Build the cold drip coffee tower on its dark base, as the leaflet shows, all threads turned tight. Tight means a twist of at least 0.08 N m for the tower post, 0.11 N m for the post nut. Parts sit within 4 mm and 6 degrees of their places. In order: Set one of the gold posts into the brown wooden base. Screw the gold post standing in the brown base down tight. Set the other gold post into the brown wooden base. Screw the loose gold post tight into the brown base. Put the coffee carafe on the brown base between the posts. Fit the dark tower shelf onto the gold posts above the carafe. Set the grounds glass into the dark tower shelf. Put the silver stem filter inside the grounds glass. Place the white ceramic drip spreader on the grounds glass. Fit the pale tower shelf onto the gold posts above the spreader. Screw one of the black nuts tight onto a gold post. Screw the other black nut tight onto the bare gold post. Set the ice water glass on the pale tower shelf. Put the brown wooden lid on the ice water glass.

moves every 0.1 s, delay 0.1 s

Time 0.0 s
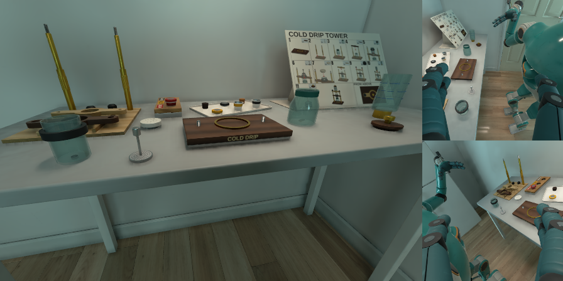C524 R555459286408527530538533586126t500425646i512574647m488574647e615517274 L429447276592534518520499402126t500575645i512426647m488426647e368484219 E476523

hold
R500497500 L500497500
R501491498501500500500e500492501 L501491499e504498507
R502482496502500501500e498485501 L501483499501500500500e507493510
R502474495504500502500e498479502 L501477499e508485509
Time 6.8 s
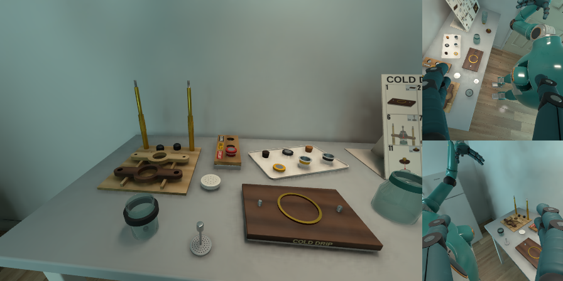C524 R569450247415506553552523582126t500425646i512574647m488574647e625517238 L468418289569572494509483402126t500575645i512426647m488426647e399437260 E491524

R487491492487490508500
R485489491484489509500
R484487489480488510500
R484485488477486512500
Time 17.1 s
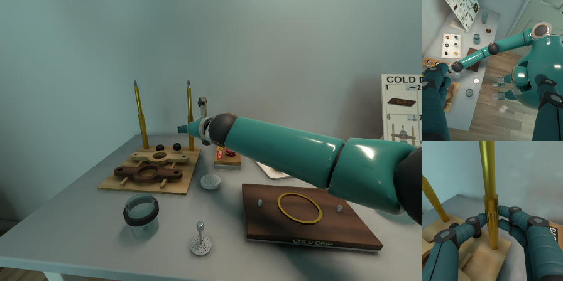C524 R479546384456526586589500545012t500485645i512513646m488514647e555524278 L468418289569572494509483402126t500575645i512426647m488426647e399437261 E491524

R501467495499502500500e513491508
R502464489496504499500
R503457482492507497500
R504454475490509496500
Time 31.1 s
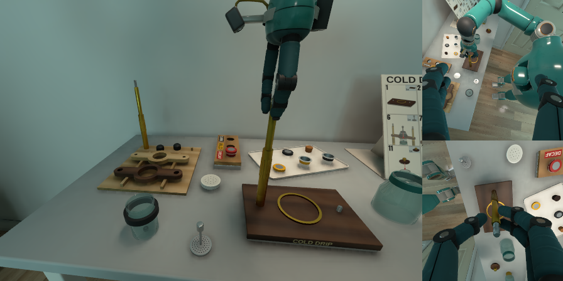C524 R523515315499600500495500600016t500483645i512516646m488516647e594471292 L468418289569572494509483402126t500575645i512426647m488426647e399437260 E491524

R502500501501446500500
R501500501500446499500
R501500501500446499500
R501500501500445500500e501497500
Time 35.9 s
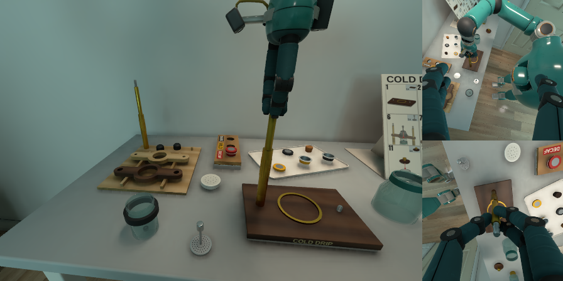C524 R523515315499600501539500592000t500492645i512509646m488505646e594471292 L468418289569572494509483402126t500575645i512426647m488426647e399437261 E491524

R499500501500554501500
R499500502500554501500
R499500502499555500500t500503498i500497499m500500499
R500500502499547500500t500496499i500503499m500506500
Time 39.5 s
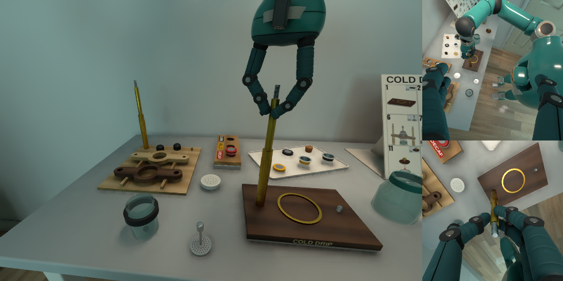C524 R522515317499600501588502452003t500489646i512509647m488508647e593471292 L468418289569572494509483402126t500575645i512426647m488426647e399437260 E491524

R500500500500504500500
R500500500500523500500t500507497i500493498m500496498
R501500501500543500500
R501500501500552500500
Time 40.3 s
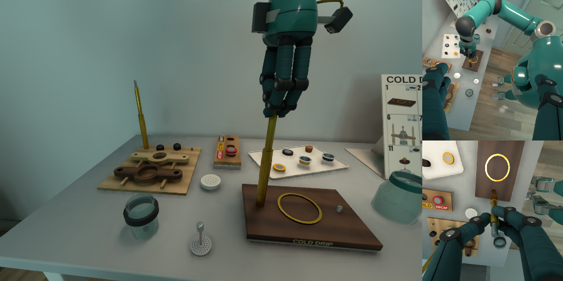C524 R523515317499600501503502400000t500490646i512507647m488507646e593472292 L468418289569572494509483402126t500575645i512426647m488426647e399437260 E491524

R502500500499554501500t500508497m500496498
R502500499500555500500
R501500499500555500500i500493497
R501500498500554500500t500508496m500495498
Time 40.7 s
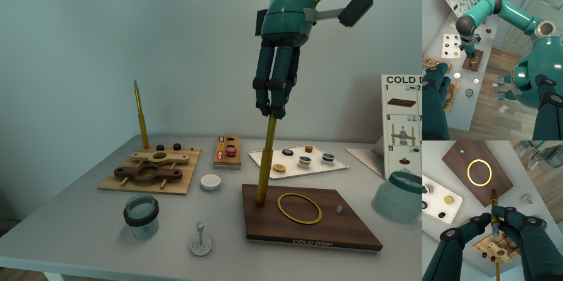C524 R524515317499600501422500438000t500491646i512507647m488507646e594472292 L468418289569572494509483402126t500575645i512426647m488426647e399437260 E491524

R501500498500554500500e501497500
R500500498499554500500
R500500498499554501500
R500500498500554501500
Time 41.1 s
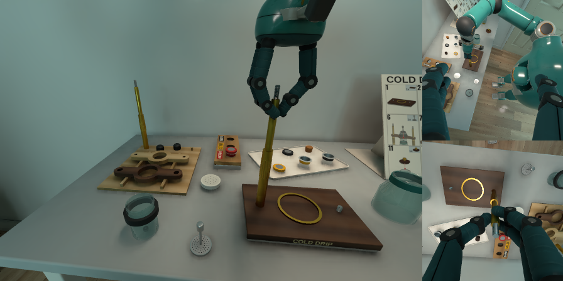C524 R524515316499600501401499514000t500491645i512507647m488507646e594471292 L468418289569572494509483402126t500575645i512426647m488426647e399437260 E491524

R499499498500554500500
R499499498500554500500
R499500499500555500500
R499500499500555500500e500497500
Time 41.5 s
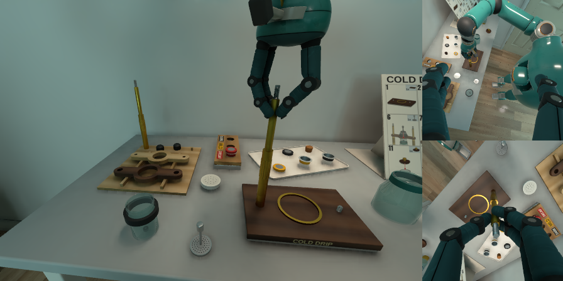C524 R523515316499600501443499582000t500491645i512507647m488507646e594472292 L468418289569572494509483402126t500575645i512426647m488426647e399437260 E491524

R498500499500554500500
R498500500500554501500
R498500500499554501500
R499499500499554501500
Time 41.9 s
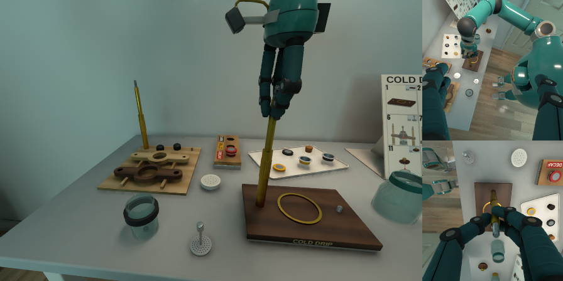C524 R523515315499600501520500598000t500491645i512507647m488507646e594472292 L468418289569572494509483402126t500575645i512426647m488426647e399437260 E491524

R499499500500555500500
R499500501500555500500
R499500501500554500500t500508497e499497501
R499500501500554500500t500504498i500497498m500498499
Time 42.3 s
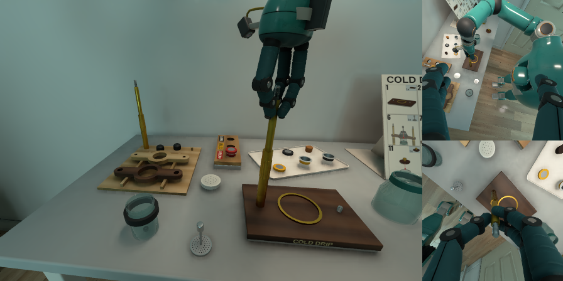C524 R522515316499600501585501552000t500491645i512507647m488507646e593471292 L468418289569572494509483402126t500575645i512426647m488426647e399437260 E491524

R500499501500547500500t500497499i500504499m500504499
R500499500500509500500t500493500i500509500m500508500
R500500499500469500500t500493500i500509500m500508500
R501500498500450500500i500508501m500507501
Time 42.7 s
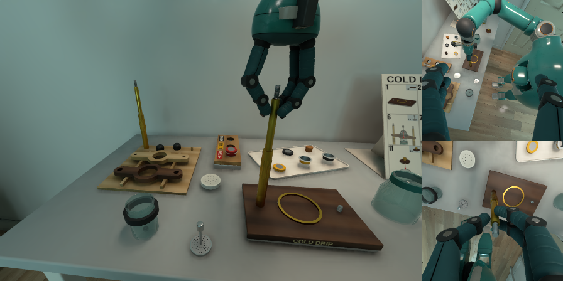C524 R522515316499600501592501538012t500485645i512514646m488514646e593471293 L468418289569572494509483402126t500575645i512426647m488426647e399437261 E491524

R501500499500446500500i500503500m500503500
R501500499500445500500m500501500
R501500499500445500500i500499500e501497499
R502500499500446499500
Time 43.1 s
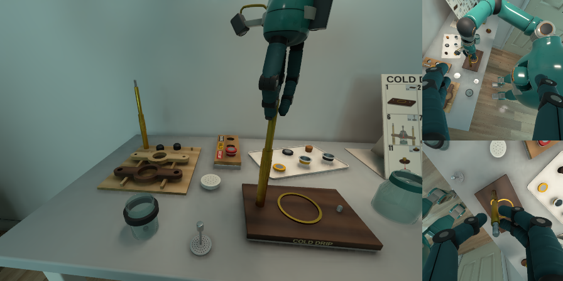C524 R523515315499600501535500594017t500483645i512516647m488516646e594471292 L468418289569572494509483402126t500575645i512426647m488426647e399437260 E491524

R502500500501446500500
R501501500500446500500
R501500501500446500500
R501499501500446500500
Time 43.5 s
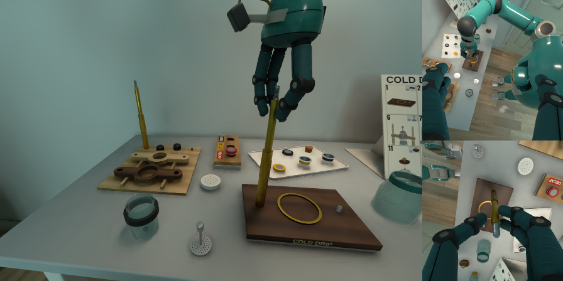C524 R523515315499600501456499590017t500483645i512516647m488516646e594472292 L468418289569572494509483402126t500575645i512426647m488426647e399437260 E491524

R502500501501445500500
R501500501501445500500
R501500501500446499500
R500500502500446499500e500497501
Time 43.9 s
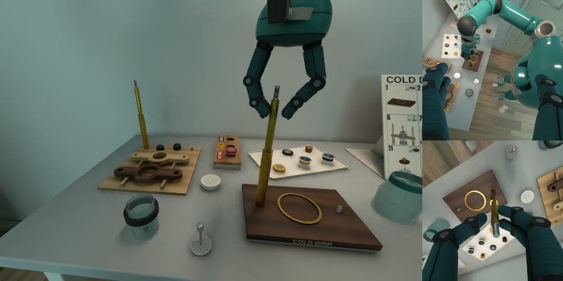C524 R524515316499600501404499529017t500483645i512516647m488516646e594472292 L468418289569572494509483402126t500575645i512426647m488426647e399437260 E491524

R500500502500446500500
R500500502500446500500
R500499501501446500500
R499500501501446500500
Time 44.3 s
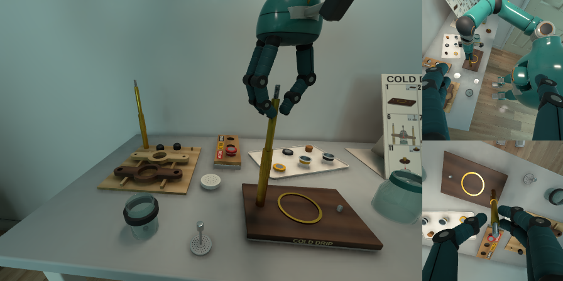C524 R524515317499600501413500451017t500483645i512516647m488516646e594471292 L468418289569572494509483402126t500575645i512426647m488426647e399437261 E491524

R499500501500446499500
R499500501500446499500
R498500501500445500500e499497500
R498501500500445500500
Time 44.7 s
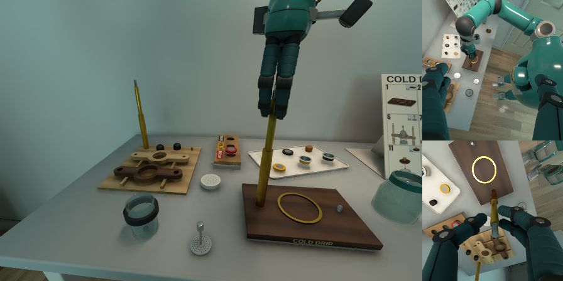C524 R523515317499600501477501403017t500483645i512516647m488516646e594471292 L468418289569572494509483402126t500575645i512426647m488426647e399437260 E491524

R499500500501446500500t500504500i500495500m500496500
R499501499500446500500
R498500500500446500500t500504500i500494500m500496500
R498500499500446500500t500504500i500494499m500496500
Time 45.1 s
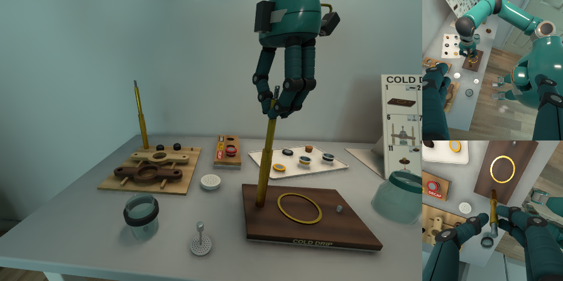C524 R522515317499600501555501416009t500487645i512511647m488513646e593472292 L468418289569572494509483402126t500575645i512426647m488426647e399437260 E491524

R499500499501449500500t500504500i500494499m500496500
R499500499501468500500t500504500i500500499m500495500
R500500500500489500500t500499500i500501500m500495500
Rm500495500
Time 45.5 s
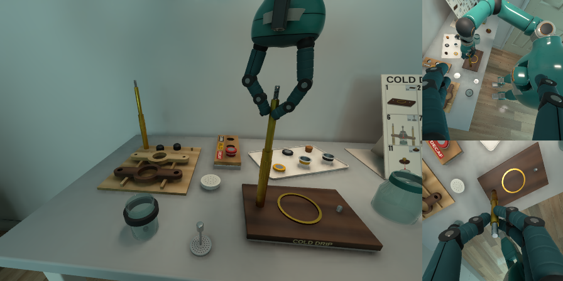C524 R522515317499600501588502452004t500489646i512510647m488509647e593472292 L468418289569572494509483402126t500575645i512426647m488426647e399437260 E491524

Rt500502499i500498499m500499499
R500500500500504500500t500507498i500496499m500497498
R500500501500523500500t500505499i500497499m500498499
R501499501500543500500t500505499i500497499m500498499e501497500
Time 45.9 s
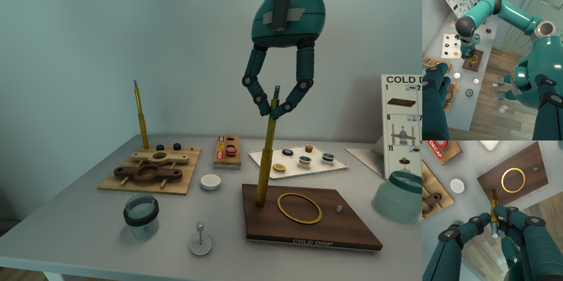C524 R522515317499600501580502440002t500490645i512509646m488508646e593472292 L468418289569572494509483402126t500575645i512426647m488426647e399437260 E491524

R501500501500552500500t500505498i500496499m500497499
R502500500500554500500
R502500500500554500500t500506498
R502500500500554500500
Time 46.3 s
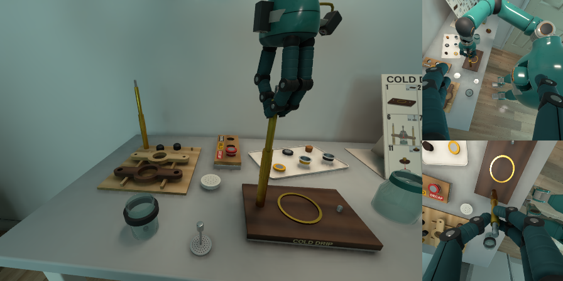C524 R523515317499600501513502401001t500490645i512508647m488508646e593472292 L468418289569572494509483402126t500575645i512426647m488426647e399437260 E491524

R502500499499555501500t500506497i500496498m500496498
R502500499499555501500t500506497e502497499
R501500499500554500500t500507497i500495498m500495498
R501500498500554500500t500508497i500495498
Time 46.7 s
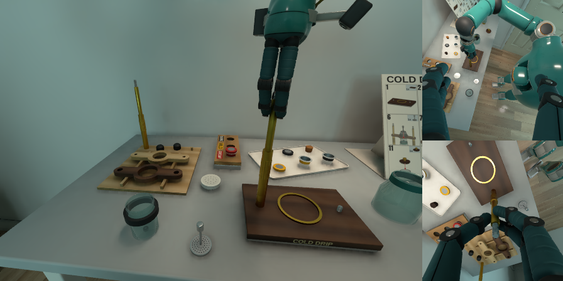C524 R523515317499600501436500423000t500491645i512508646m488508646e594471292 L468418289569572494509483402126t500575645i512426647m488426647e399437260 E491524

R501500498500554500500
R501500498499555500500
R500500498499554501500
R500500498500554501500
